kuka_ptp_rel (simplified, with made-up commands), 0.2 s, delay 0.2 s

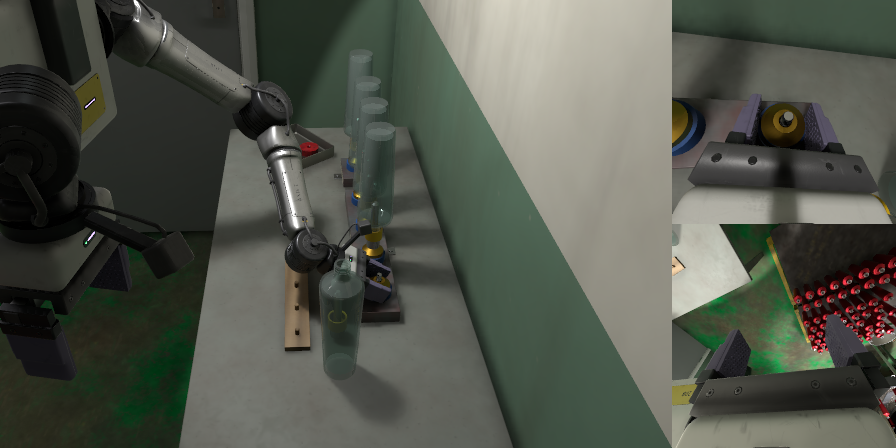R joints 5 106 9 114 111 -96 26, 363 -478 540, 0 0 -100, 0 -100 0, 94. L joints 47 27 -98 78 -22 -60 -67, 585 161 55, 89 8 -44, 9 -100 0, 53. Torso joints 417. Base. Camera 627 -823 915, -11 80 -59, 99 15 2

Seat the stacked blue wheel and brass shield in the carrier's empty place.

L: PTP_REL {A1 -0.01, A2 -0.05, A3 0.01, A4 -0.10, A5 -0.06, A6 0.04, A7 0.06}
L: GRIP(64.5)
